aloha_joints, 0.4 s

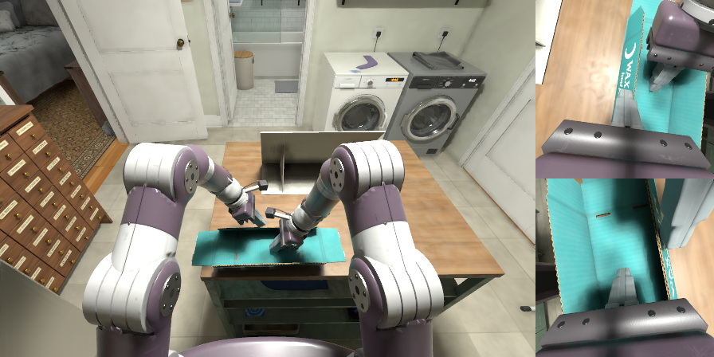R joints -9 39 6 114 62 31 42, 420 -28 880, 0 46 -89, 100 1 1, 0. L joints -8 37 10 96 47 41 61, 483 18 925, 2 -49 -87, -100 -1 -2, 0. Torso joints 682. Base. Camera 21 -1 1563, 72 -1 -69, -1 -100 0
[-0.146, 0.646, 0.172, 1.682, 0.820, 0.722, 1.071, 0.00, -0.159, 0.673, 0.110, 1.994, 1.080, 0.546, 0.727, 0.00, 0.682, 0.000, 0.000, 0.000]

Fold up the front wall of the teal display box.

[-0.152, 0.633, 0.209, 1.724, 0.866, 0.684, 1.010, 0.00, -0.163, 0.691, 0.119, 1.984, 1.096, 0.532, 0.712, 0.00, 0.681, 0.000, 0.000, 0.000]
